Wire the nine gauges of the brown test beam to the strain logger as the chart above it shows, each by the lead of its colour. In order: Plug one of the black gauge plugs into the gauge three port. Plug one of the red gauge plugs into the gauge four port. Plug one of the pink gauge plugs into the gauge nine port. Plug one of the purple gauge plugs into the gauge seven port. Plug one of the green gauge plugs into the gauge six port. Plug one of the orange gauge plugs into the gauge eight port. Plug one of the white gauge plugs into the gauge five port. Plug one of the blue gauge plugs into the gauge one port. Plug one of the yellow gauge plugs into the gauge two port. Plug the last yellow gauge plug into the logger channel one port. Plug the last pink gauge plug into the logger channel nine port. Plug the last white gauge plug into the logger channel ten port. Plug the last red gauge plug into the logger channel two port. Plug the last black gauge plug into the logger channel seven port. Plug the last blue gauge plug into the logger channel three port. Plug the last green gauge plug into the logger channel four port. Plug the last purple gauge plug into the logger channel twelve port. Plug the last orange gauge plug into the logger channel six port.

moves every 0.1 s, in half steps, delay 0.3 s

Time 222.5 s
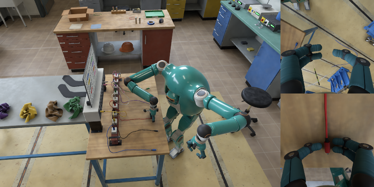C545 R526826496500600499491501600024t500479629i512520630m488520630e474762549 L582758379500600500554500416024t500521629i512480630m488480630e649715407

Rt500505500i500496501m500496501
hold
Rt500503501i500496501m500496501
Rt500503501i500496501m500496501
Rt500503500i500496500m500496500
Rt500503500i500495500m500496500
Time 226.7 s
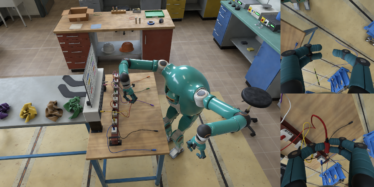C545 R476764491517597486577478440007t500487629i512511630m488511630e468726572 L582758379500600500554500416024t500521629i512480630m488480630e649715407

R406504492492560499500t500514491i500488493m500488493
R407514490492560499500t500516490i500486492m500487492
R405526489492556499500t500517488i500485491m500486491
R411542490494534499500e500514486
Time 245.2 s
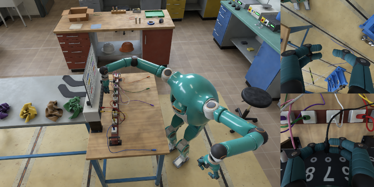C545 R426779537500600500510500401007t500486629i512511629m488510629e486729580 L592758350500600500554500416024t500521629i512480630m488480630e659715379

hold
R492498497500498500500
R485498494
R482500496500498500500
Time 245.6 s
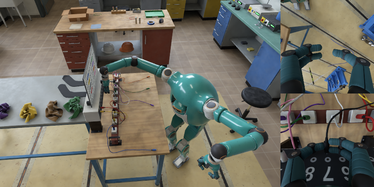C545 R426779537500600500510500401007t500486630i512511629m488510629e486728580 L592758350500600500554500416024t500521629i512480630m488480630e659715379

R484500498
R486500498
R488500500
R490500501
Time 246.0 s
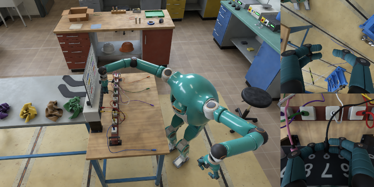C545 R423779536500600500512500401007t500486630i512511629m488510629e484729577 L592758350500600500554500416024t500521629i512480630m488480630e659715379

R490500501t500514491i500489494
Rt500516490i500488493m500489494
Rt500517488i500486492m500487493
R494502501t500518487i500485491m500486492
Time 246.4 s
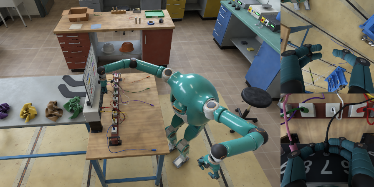C545 R421778536500600500512500401007t500486630i512511629m488510629e484730575 L593758350500600500554500416024t500521629i512480630m488480630e659715379

hold
hold
hold
R492500501
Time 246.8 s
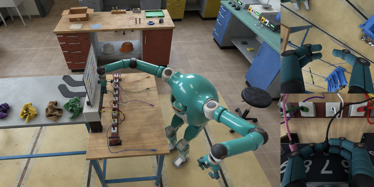C545 R421779536500600500512500401007t500486629i512511629m488510629e483730575 L593758350500600500554500416024t500521629i512480630m488480630e659715379

R488502500
R488502500
R488502500
R488502500500498500500
R486502502500496500500
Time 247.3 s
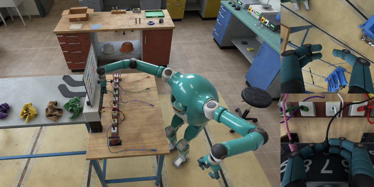C545 R420779536500600500512500401007t500486629i512511629m488510629e483730574 L593758350500600500554500416024t500521629i512480630m488480630e659715379

R486502502500494500500
R490502503500494500500
R490502501
R488502500
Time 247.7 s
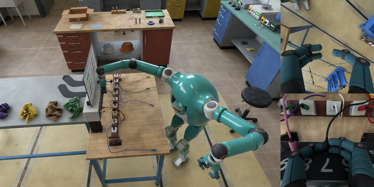C545 R419779536500600500514500401007t500486629i512511629m488510629e483730573 L593758350500600500554500416024t500521629i512480630m488480630e659715379

R486502500
hold
hold
R484502502
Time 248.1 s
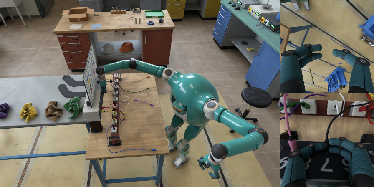C545 R419778536500600500517500401007t500486629i512511629m488510629e482730573 L593758350500600500554500416024t500521629i512480630m488480630e659715379

hold
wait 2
R498502500500500500500t500510494i500492497m500493497
Rt500500501i500499500m500499500
R498502498t500499500i500501500m500501500
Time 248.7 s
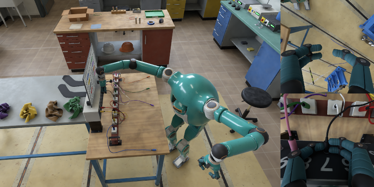C545 R419778536500600501517500401007t500486629i512511629m488510629e482730572 L593758350500600500554500416024t500521629i512480630m488480630e659715379

Rt500497500i500502500m500502500
Rt500497499i500503500m500504500
Rt500494499i500507500m500508500
R498500500t500494500i500507500m500509501
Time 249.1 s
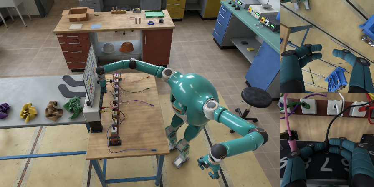C545 R419778536500600501517501401010t500484630i512512630m488511629e483730573 L593758350500600500554500416024t500521629i512480630m488480630e659715379

Rt500497500i500505501m500509502
Rm500507501
R500496498m500505501
R507474495
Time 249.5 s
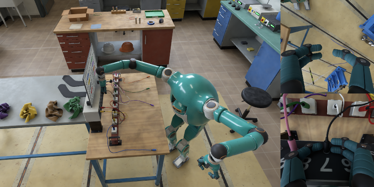C545 R419778536500600501517501401023t500478629i512519630m488518630e483730573 L593758350500600500554500416024t500521629i512480630m488480630e659715379

R515448490
R536430471m500498500
R555426449500494500500m500497500
R570440433500478500500
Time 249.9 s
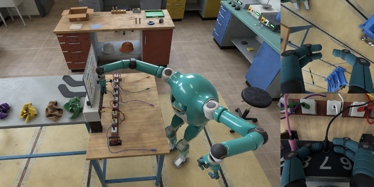C545 R420774535500600500517500401026t500478629i512520631m488524631e483728573 L592758350500600500554500416024t500521629i512480630m488480630e659715379

R577458421500460500500m500498500
R578474418500452500500e496488485
R580484412498448498500m500499500e495490479
R580492412498448498500
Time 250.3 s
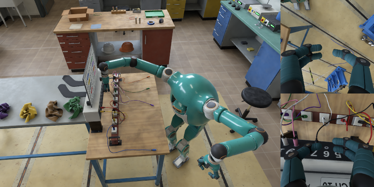C545 R433760523499600501528501404025t500478629i512520631m488521631e484724573 L593758350500600500554500416024t500521629i512480630m488480630e659715379

R580498412500450498500e491494464
R578502412500450500500e490486454
R580506412500448500500e489496448
R580512412500444498500e488502440
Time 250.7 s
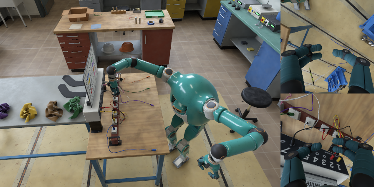C545 R451757504499600500563500422024t500478629i512520631m488520631e482722566 L593758350500600500554500416024t500521629i512480630m488480630e659715379

R578512412498442498500
R576516415498442500500
R574522417500442500500e497498431
R571524421500440500500e501494430
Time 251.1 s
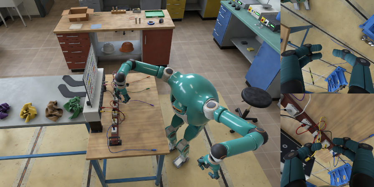C545 R468759484499600500589501455024t500478629i512520631m488520631e479722553 L592758350500600500554500416024t500521629i512480630m488480630e659715379

R571528425500440500500e504502428
R566532428498442500500
R564536428498440500500
R562540432500440500500
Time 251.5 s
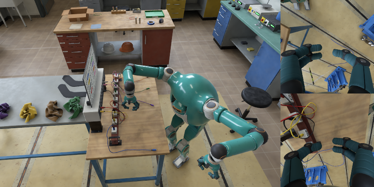C545 R483763468499600500600501493024t500478629i512520631m488520631e479722541 L592758350500600500554500416024t500521629i512480630m488480630e659715379

R562542432500442500500
R561548434500442500500
R559552433500440500500
R557554437498440500500e527526433
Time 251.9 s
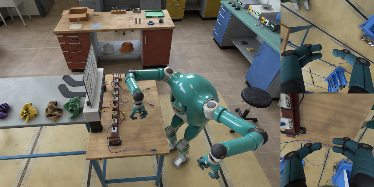C545 R499772450500600500590500544024t500478629i512520631m488520631e482727520 L592758350500600500554500416024t500521629i512480630m488480630e659715379

R555558439498440502500e531524437
R552558442498440502500
R552560444500440500500
R547562448500442500500
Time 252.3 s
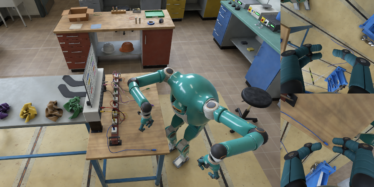C545 R511782437500600500565500576024t500478629i512520631m488520631e486732508 L592758350500600500554500416024t500521629i512480630m488480630e659715379

R545562451498442502500
R538562459498446502500
R531564468500456500500
R521560477500474500500
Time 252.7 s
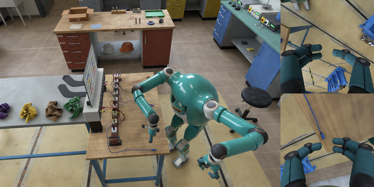C545 R523797424500600500519500598024t500478629i512520631m488520631e497741492 L592758350500600500554500416024t500521629i512480630m488480630e659715379

R512550485
R505528495
hold
hold
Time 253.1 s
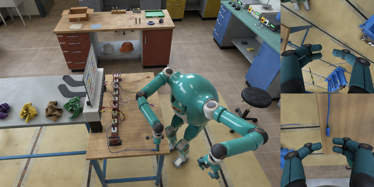C545 R529811417500600500492500600024t500478629i512520631m488520631e503748486 L592758350500600500554500416024t500521629i512480630m488480630e659715379

hold
hold
R485518504
R473538508500502500500
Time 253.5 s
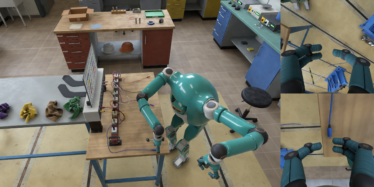C545 R529813417500600500492500600024t500478629i512520631m488520631e503749486 L592758350500600500554500416024t500521629i512480630m488480630e659715379

R475558509500504500500e492526513
R485568504498504500500e499530508
R494548503
hold
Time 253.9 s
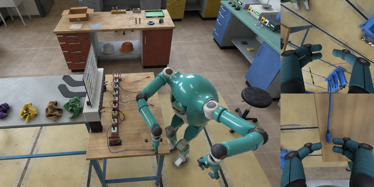C545 R525821418500600500494500600024t500478629i512520631m488520631e501753488 L592758350500600500554500416024t500521629i512480630m488480630e659715379

hold
hold
hold
Rt500505500i500496501m500496501
hold
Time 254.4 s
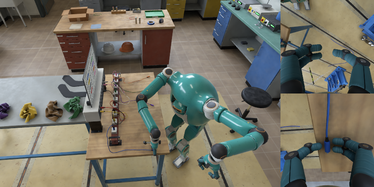C545 R525826418500600499495501600024t500479629i512520630m488520630e502756489 L593758350500600500554500416024t500521629i512480630m488480630e659715379

Ri500495500
Rt500503500i500495500m500495500
Rt500503500i500495500m500495500
Rt500503500i500496500
Rt500498500i500498501m500496501
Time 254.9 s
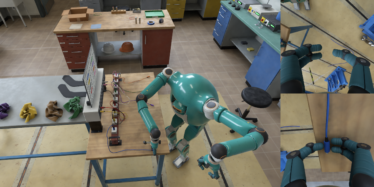C545 R525826418500600499495501600015t500483629i512516630m488516630e501756489 L593758350500600500554500416024t500521629i512480630m488480630e659715379

Rt500502498i500498499m500498499
Rt500510493i500492495m500492495
Rt500518488i500487492m500488492
Rt500518488i500486492m500487492
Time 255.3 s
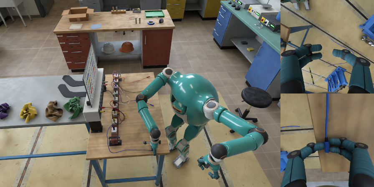C545 R525826418500600499495501600011t500484630i512512630m488512630e501756489 L593758350500600500554500416024t500521629i512480630m488480630e659715379

Rt500518489i500485492m500486493
hold
hold
Rm500485492
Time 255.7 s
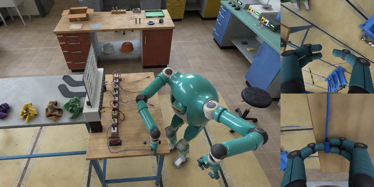C545 R525827418500600499495501600007t500487627i512511629m488511629e501756489 L592758350500600500554500416024t500521629i512480630m488480630e659715379

R500488500
R500466500
R496434503500506500500
R489404509500516500500
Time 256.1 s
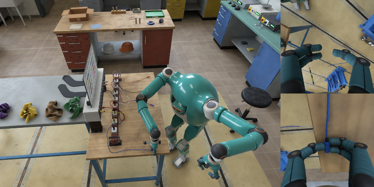C545 R525826418500600499495501600007t500487628i512511629m488511629e501755489 L592758350500600500554500416024t500521629i512480630m488480630e659715379

R482394514502530498500
R477404519504546499500e482444514
R475418521504558499500
R473428521504562497500
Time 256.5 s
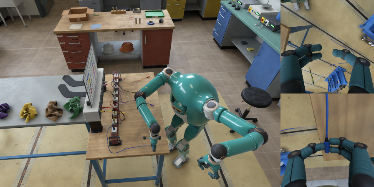C545 R522807420500600499508501600007t500487628i512511629m488511629e498746491 L593758350500600500554500416024t500521629i512480630m488480630e659715379

R471438522506560497500
R469444524506560497500
R469450524505560495500
R466452526505562495500e482472530
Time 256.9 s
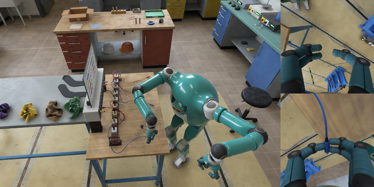C545 R516790425502600502551497586007t500487628i512511629m488511629e494737495 L592758350500600500554500416024t500521629i512480630m488480630e659715379

R464458529505560495500e482472532
R462460531505560495500
R459464535503560492500
R455468538503562492500
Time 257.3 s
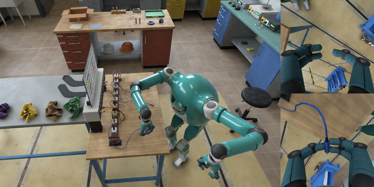C545 R509780431507600504584492554007t500487628i512511629m488511629e490731501 L593758350500600500554500416024t500521629i512480630m488480630e659715379

R450470542503562494500
R448472543501560494500
R445476549499560492500e475490567
R441478553499560492500e478486572
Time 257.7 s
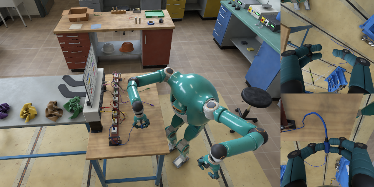C545 R499772439513599501599487509007t500487628i512511629m488511629e485729512 L592758350500600500554500416024t500521629i512480630m488480630e659715379

R434478556499560494500
R434480560499560494500
R429488565497560492500
R420488570497560494500
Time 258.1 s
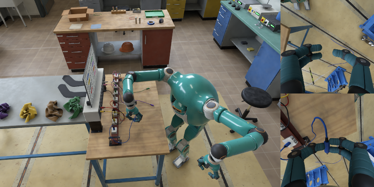C545 R486767451517598493591482464007t500487628i512511629m488511629e480726528 L592757350500600500554500416024t500521629i512480630m488480630e659715379

R415490575497560496500e499494587
R411492581495560495500t500516490i500484491m500485491e504492589
R411498581495558495500e508496580
R407504580494558497500
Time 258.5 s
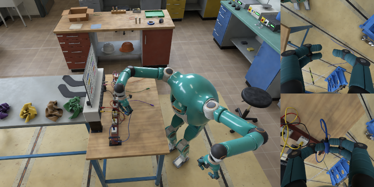C545 R471764464516597484568477431007t500487628i512511629m488511629e478726541 L592758350500600500554500416024t500521629i512480630m488480630e659715379

R409514579494556499500
R409520575492554499500
R413534565494542499500
R422546552496518499500
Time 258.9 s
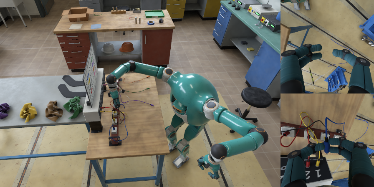C545 R448765484508596472526471408007t500487628i512511630m488511629e480726563 L592758350500600500554500416024t500521629i512480630m488480630e659715379

R439552534
R459552517500500502500e497518496
R479538507e498508498
R494516503
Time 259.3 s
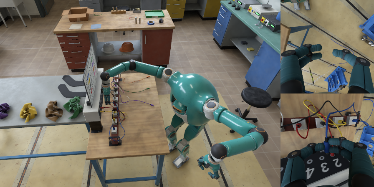C545 R431774495504594467508467406007t500487628i512511629m488511629e481731567 L592758350500600500554500416024t500521629i512480630m488480630e659715379

hold
hold
hold
hold
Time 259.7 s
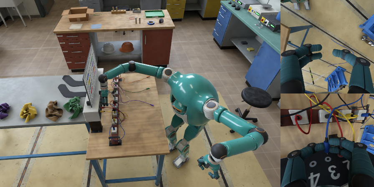C545 R428779496503595467508467406007t500487628i512511629m488511629e480732567 L593758350500600500554500416024t500521629i512480630m488480630e659715379

R494496497
R488494496
R486496498
R486500500
R486500500
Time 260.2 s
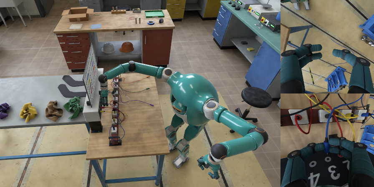C545 R427779496503595467508467406007t500487628i512511629m488511629e480732565 L593758350500600500554500416024t500521629i512480630m488480630e659715379

R488500500
R488500500
R490500501
R492502501500500500500
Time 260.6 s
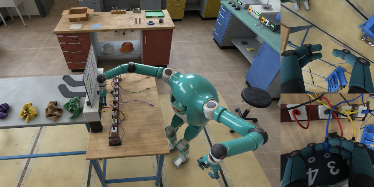C545 R424778496503595467508467406007t500487628i512511629m488511629e479732562 L592758350500600500554500416024t500521629i512480630m488480630e659715379

hold
hold
hold
hold
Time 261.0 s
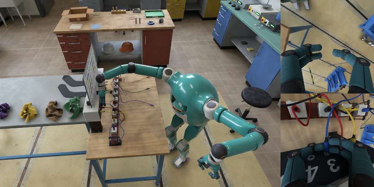C545 R423778496503595467508467406007t500487628i512511630m488511629e479732561 L593758350500600500554500416024t500521629i512480630m488480630e659715379

R492500501
R488502500
R488502500
R488500502
R486502502
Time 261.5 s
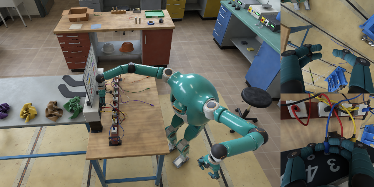C545 R423778496503595468508467406007t500487628i512511630m488511629e479733561 L593758350500600500554500416024t500521629i512480630m488480630e659715379

R486502502
R486502502500500500500
R483502504500494502500
R485502504500492502500
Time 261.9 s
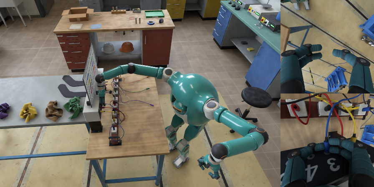C545 R423778496503595468509467406007t500487628i512511630m488511629e479733560 L593758350500600500554500416024t500521629i512480630m488480630e659715379

R485502504500492502500
R485502504500494502500
R485502504
R483502504
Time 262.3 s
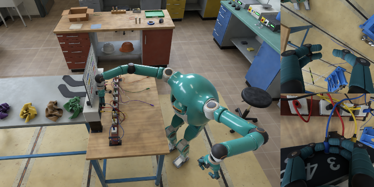C545 R422778496503595468515468407007t500487628i512511630m488511629e479733559 L593758350500600500554500416024t500521629i512480630m488480630e659715379

Rt500517487i500485491m500486492
hold
hold
R482502502
